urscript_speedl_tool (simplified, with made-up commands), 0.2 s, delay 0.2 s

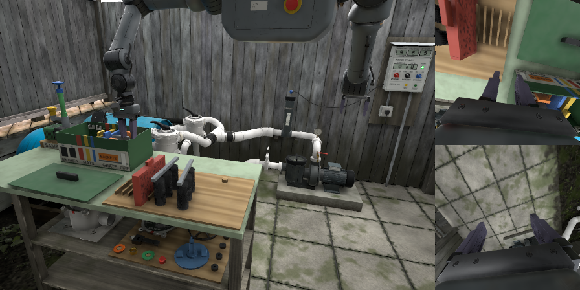R 694 293 1318, 0 100 0, -90 0 43, 94. L -352 336 1017, 0 100 0, -97 0 26, 34. Base. Camera 1373, 1 35 94, 100 -2 0

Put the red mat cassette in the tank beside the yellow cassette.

right: speedl(in_tool([0.000, 0.000, 0.000, 0.00, 0.00, 0.00]), a=5)
right: rq_move(0)
left: speedl(in_tool([0.132, -0.187, -0.001, 0.00, 0.00, 0.00]), a=5)
left: rq_move(162)
set_base([0.000, 0.000, 0.00])
